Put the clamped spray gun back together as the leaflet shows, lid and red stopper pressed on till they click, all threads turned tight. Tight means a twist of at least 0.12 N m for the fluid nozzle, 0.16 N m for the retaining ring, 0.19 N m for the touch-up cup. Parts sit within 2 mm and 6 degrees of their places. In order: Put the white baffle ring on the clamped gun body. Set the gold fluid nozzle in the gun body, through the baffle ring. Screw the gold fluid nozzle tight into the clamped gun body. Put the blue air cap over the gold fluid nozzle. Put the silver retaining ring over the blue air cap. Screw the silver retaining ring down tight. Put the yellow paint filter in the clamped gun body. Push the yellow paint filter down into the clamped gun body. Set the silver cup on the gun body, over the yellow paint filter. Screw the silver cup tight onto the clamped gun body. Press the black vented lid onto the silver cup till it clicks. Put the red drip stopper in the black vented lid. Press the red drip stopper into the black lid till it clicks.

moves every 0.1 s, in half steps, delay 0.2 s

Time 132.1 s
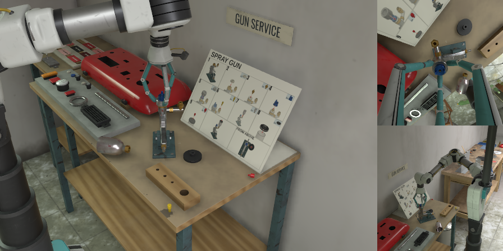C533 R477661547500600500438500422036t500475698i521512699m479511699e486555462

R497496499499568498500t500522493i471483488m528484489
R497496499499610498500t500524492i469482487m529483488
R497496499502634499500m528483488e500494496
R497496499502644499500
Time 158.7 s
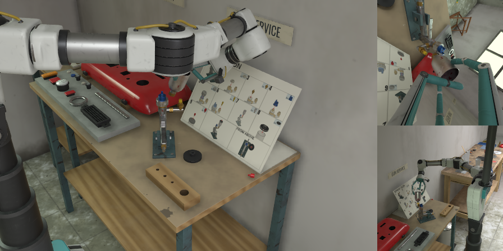C533 R497642546430560539448420529073t500553654i532520697m467518700e489576450

R491486500489500467500e503456480
R494488501489500467500e500458484
R494488501488500466500
R493488499487500468500
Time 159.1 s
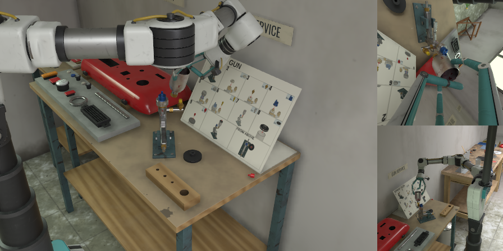C533 R497641546440572535436431534073t500553654i532520697m467518700e489569446

R494488501490500474500
hold
hold
hold
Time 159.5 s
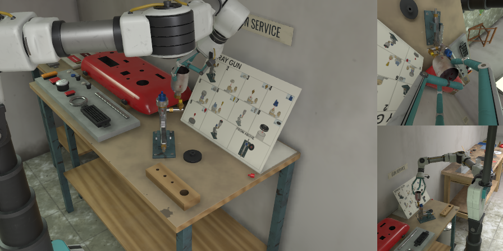C533 R497640546454583530425445538073t500553654i532520697m467518700e489562443

hold
hold
R494496501494500494500
R494494501491500487500
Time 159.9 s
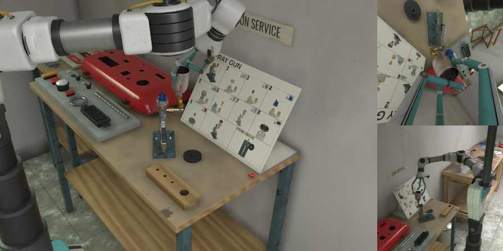C533 R498640546456585529424448538073t500553654i532520697m467518700e488561443

R492492502487500480500
R492492502487500477500
R492492502490500482500
hold
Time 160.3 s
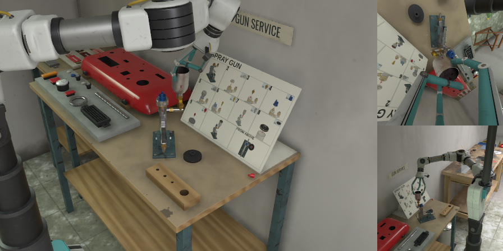C533 R498640545463589525420455541073t500553654i532520697m467518700e488559444

hold
hold
hold
hold
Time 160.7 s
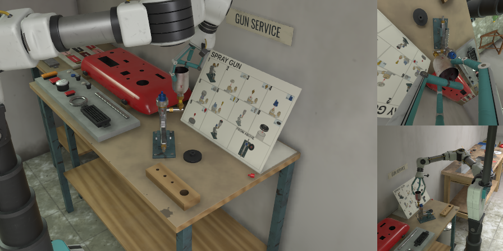C533 R498640545468592522418461542073t500553654i532520697m467518700e488557445

R497498499
R497502499
R497508499
R496512500
R496516500e501504506
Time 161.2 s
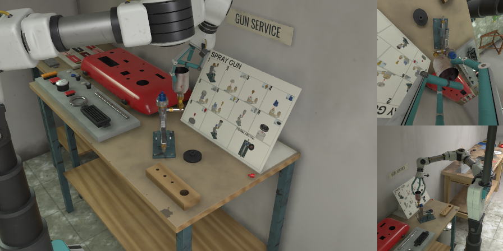C533 R498640545468592522418461542073t500553654i532520697m467518700e488557445

R496516500
R496514502
R497510499
R497508499
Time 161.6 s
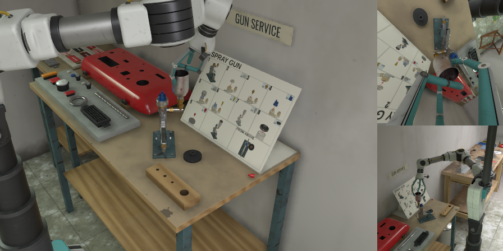C533 R498643545468592522418461542073t500553654i532520697m467518700e488557445

R497504499
hold
hold
hold
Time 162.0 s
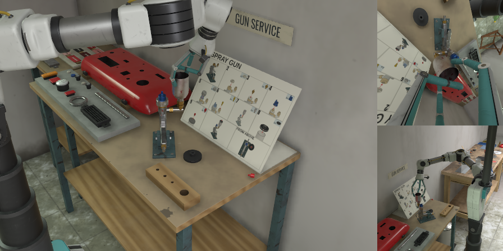C533 R498645545468592522418461542073t500553654i532520697m467518700e488558445

Ri516509500m484509500
Ri518511500m481511500
Ri519510499m481511499
Ri502500501m498502500
Ri494495502m507497500
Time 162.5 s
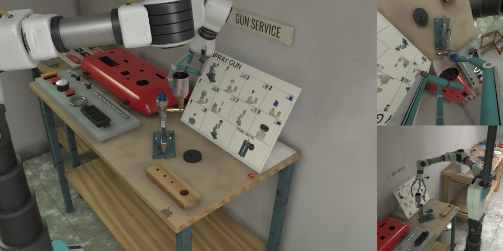C533 R498645545468592522418461542097t500553654i547529698m451527700e488558445

Ri492494502m509496500
hold
hold
hold
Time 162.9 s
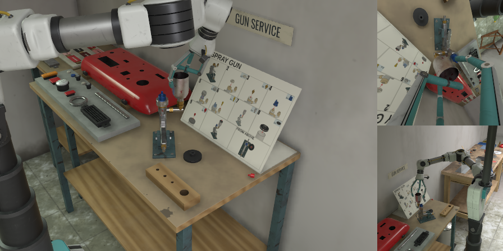C533 R498645545468592522418461542091t500553654i544526699m456525699e488558445

R499476503503486494500
R503456505507466487500
R505446509512432473500e498482517
R506450511516400464500e497484524
R505458513517378456500e498488529
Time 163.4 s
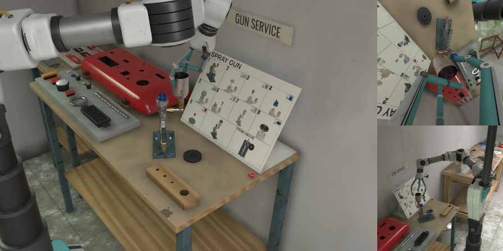C533 R498641546469593521413464532089t500553654i543525699m457525699e488557446

R502466512515366457500e497490527
R496470514512362459500e497490531
R486474512506360462500e496490530
R474484510501360465500e496492530
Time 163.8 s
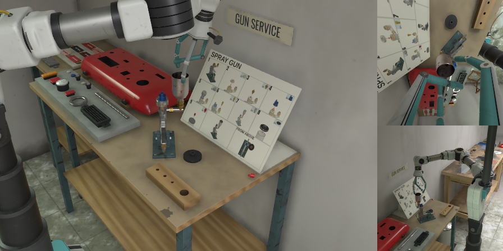C533 R500635547480597513407485467089t500553654i543525699m457525699e488555450

R464494506498362467500e497496524
R457502505494378473500e497498520
R457506501494400481500e499502514
R466506501496436489500e499502507
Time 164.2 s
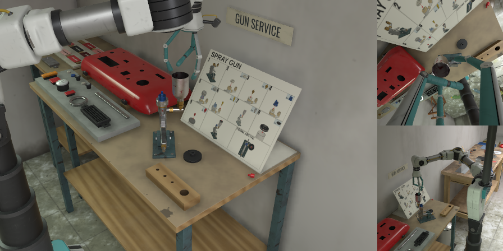C533 R498633548494600504456500410089t500553654i543525699m457525699e487553454

hold
hold
hold
hold
